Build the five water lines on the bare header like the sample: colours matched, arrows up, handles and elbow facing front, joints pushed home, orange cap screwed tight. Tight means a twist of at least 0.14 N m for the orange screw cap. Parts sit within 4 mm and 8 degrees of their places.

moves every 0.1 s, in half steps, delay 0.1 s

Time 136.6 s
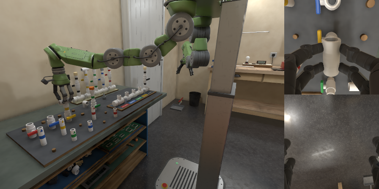C518 R602561608500600500425500567126t518426647i518574647m482574647r482426647e597526536 L392565440501600502416499554020t518517645i518481645m482482645r482518645e468510433

L506524499
L508530500
L508532498
L510532498
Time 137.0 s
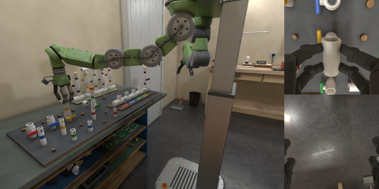C518 R603561608500600500425500567126t518426647i518574647m482574647r482426647e596526536 L392566440499600502416499554020t518517645i518481645m482482645r482518645e468510433

hold
hold
hold
L503514497t500483493i500526489m500525489r500475489
L501498498t500499500i500501500m500501500r500499500
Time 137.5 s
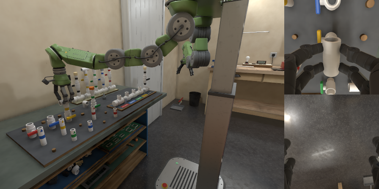C518 R603561608500600500425500567126t518426647i518574647m482574647r482426647e596526536 L392566440499600502416498554020t518517645i518481645m482482645r482518645e469511433

L500496498t500501500i500499500m500499500r500501500
Lt500501500i500499500m500499500r500501500
L504496499t500502500i500499500m500499500r500501500
Lt500502500i500499500m500499500r500502500
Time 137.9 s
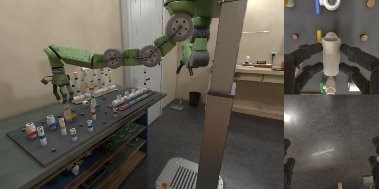C518 R602561608501600500425500566126t518426647i518574647m482574647r482426647e596526536 L392566440501600502416500554025t518520645i518479646m482479646r482520646e468509433

Lt500509500i500492500m500492500r500509500
L502502500500498500500
L503516505500490500500t500506501
L505530511498480500500
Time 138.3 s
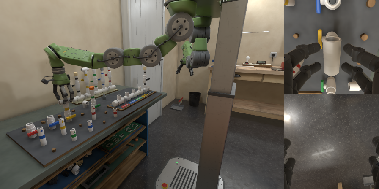C518 R602561608500600500425500567126t518426647i518574647m482574647r482426647e597526536 L392565440501600502416500554039t518528646i518473646m482473646r482527646e468509433

L507536513498474500500
L508536515499472502500
L508536515499474502500
L507534513496478501500
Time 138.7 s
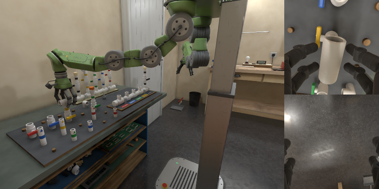C518 R602561608500600500425500567126t518426647i518574647m482574647r482426647e597526536 L393572443501600501408500539043t518530646i518470646m482471646r482530646e469512434

L505520505498488500500
L502506501
hold
hold
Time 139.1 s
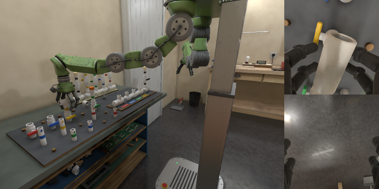C518 R602561608500600500425500567126t518426647i518574647m482574647r482426647e597526536 L393577444500600500404500530043t518530646i518470646m482471646r482530646e470515435

L502496500t500498500i500502500m500502500r500498500
L502496500t500492500i500507500m500507500r500492500
Lt500488500i500511500m500511500r500489500
L502500500t500488500i500511500m500511500r500489500
Lt500490500i500511500m500511500r500489500
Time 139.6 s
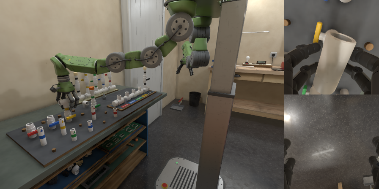C518 R602561608500600500425500567126t518426647i518574647m482574647r482426647e597526536 L393577444500600500405500530030t518522647i518476646m482477646r482523646e470514435

Lt500495500i500504500m500504500r500496500
Lt500501500i500499500m500504500r500496500
Lt500497498i500504498m500502499r500498499
Lt500493497i500510496m500507497r500493497
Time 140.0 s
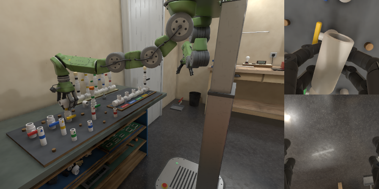C518 R602561608500600500425500567126t518426647i518574647m482574647r482426647e597526536 L393577444500600500405500530018t518516647i518481647m482485646r482515646e470514436

Lt500489496i500515495m500511495r500489495
hold
L502496500m500505498
L502484500
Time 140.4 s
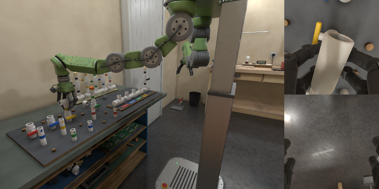C518 R602561608500600500425500567126t518426647i518574647m482574647r482426647e597526536 L393577444500600500405500530016t518514646i518483646m482494643r482507643e470514436

L502472500r500497499
L502462500
L504460499
L502458500e496490501
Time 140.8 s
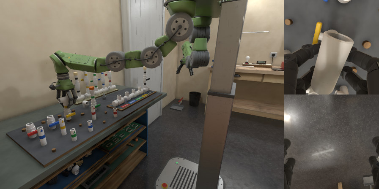C518 R602561608500600500425500567126t518426647i518574647m482574647r482426647e597526536 L393573444500600500405500530016t518514646i518483646m482494643r482507643e470513436

L502466500e496490501
L502478500
hold
hold
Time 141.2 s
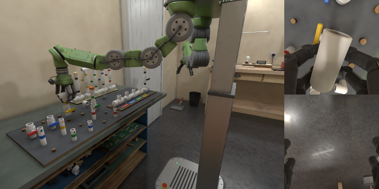C518 R602561608500600500425500567126t518426647i518574647m482574647r482426647e597526536 L393566444500600500405500530016t518514646i518483646m482493643r482507643e470511436

hold
hold
R502494500 L501492498
R502482500e500480500 L501480498e498482500
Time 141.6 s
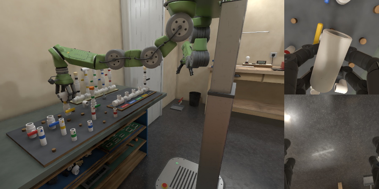C518 R602561608500600500425500567126t518426647i518574647m482574647r482426647e597526536 L393566444500600500405500530016t518514646i518483646m482493643r482507643e470511436

R502466500e500464500 L504464499e498466500
R502450500e500452500 L504448499e500452502
R503442497e499446502 L504442499e499448502
R504444499e499446502 L502442500e498446500
